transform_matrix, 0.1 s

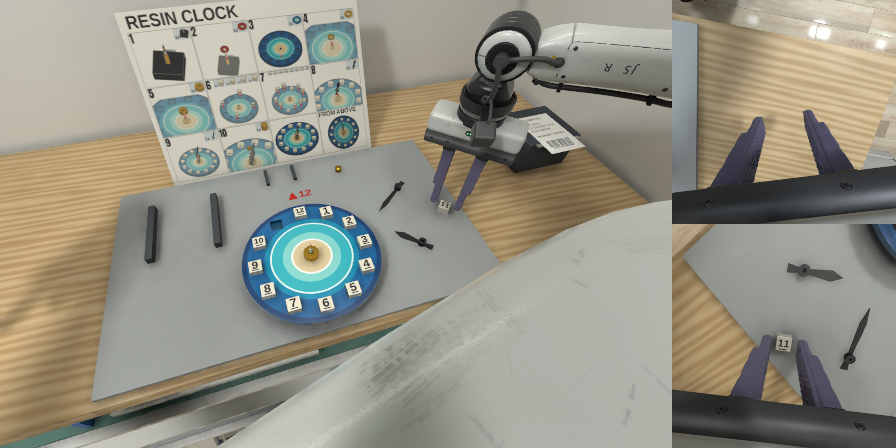R 362 -419 42, 0 0 -100, 87 50 0, 32. L 505 316 127, 1 0 -100, -5 100 0, 50. Base. Head -32 52. Camera 134 -40 471, 52 -33 -79, -53 -85 0
right matrix: -0.501 0.866 -0.003 0.362 0.866 0.501 0.001 -0.419 0.002 -0.002 -1.000 0.042; gripper: 0.032
left matrix: -0.998 -0.054 0.006 0.505 -0.054 0.999 0.000 0.316 -0.006 -0.001 -1.000 0.127; gripper: 0.050
base: 0.000 0.000 0.000
head: -0.557 0.908

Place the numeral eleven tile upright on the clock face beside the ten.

right matrix: -0.500 0.866 -0.003 0.362 0.866 0.500 0.000 -0.419 0.002 -0.003 -1.000 0.029; gripper: 0.013
left matrix: -0.998 -0.054 0.006 0.505 -0.054 0.999 0.000 0.316 -0.006 0.000 -1.000 0.127
